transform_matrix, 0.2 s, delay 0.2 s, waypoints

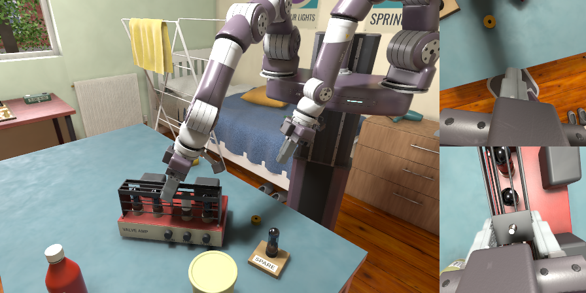R 557 -319 157, 14 -37 -92, -95 -32 -1, 51. L 294 -92 174, 24 -29 -93, -71 -70 4, 0. Base. Camera 1017 51 573, -80 -39 -45, -45 90 1
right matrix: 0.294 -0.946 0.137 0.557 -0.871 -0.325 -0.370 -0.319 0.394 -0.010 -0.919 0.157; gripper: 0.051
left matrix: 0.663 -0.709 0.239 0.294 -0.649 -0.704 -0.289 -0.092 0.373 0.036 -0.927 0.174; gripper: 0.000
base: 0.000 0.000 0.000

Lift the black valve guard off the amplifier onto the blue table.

right matrix: 0.306 -0.942 0.139 0.557 -0.867 -0.336 -0.369 -0.319 0.394 -0.008 -0.919 0.166; gripper: 0.030
left matrix: 0.663 -0.709 0.240 0.294 -0.648 -0.704 -0.289 -0.092 0.374 0.036 -0.927 0.174
base: 0.000 0.000 0.001
